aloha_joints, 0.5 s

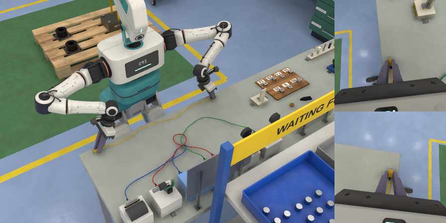R joints 114 72 -124 138 -103 100 -22, 293 -386 16, -3 -42 -91, -100 6 0, 20. L joints 111 58 -121 131 80 -96 157, 342 341 17, 3 42 -91, 100 -6 0, 12. Torso joints 310. Base. Camera 1410 -738 1412, -57 40 -71, 59 81 -1
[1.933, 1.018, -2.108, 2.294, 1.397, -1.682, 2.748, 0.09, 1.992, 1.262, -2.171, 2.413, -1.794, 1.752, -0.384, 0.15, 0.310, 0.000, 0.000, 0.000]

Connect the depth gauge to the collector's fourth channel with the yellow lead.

[1.974, 0.998, -2.064, 2.277, 1.438, -1.706, 2.656, 0.00, 2.029, 1.200, -2.115, 2.398, -1.724, 1.773, -0.436, 0.00, 0.310, 0.000, 0.000, 0.000]
